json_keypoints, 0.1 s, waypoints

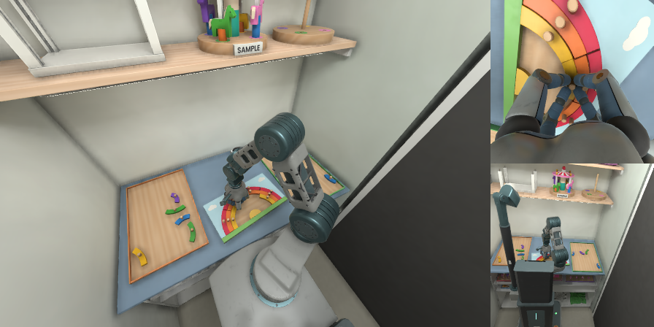R 416 -24 38, 0 0 -100, 97 -23 0, 14, tips 0 -17 157, 17 0 157, 0 16 157, -17 0 157. Base. Camera 12 128 784, 62 -30 -73, -44 -90 0
{"arm": {"points": [415.6, -23.6, 157.9, 399.3, -19.7, 37.9, 432.8, -27.5, 38.0], "thumb": [0.0, -17.3, 156.8], "index": [17.0, 0.0, 157.0], "middle": [0.0, 16.2, 157.0], "ring": [-16.7, 0.0, 156.9]}, "base": [0.0, 0.0, 0.000]}

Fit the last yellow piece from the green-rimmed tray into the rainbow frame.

{"arm": {"points": [416.2, -22.9, 157.6, 394.1, -17.7, 37.6, 439.2, -28.2, 37.7], "thumb": [0.0, -21.3, 156.8], "index": [22.6, 0.0, 157.1], "middle": [0.0, 24.2, 157.0], "ring": [-21.2, 0.0, 156.9]}, "base": [0.0, 0.0, -0.001]}
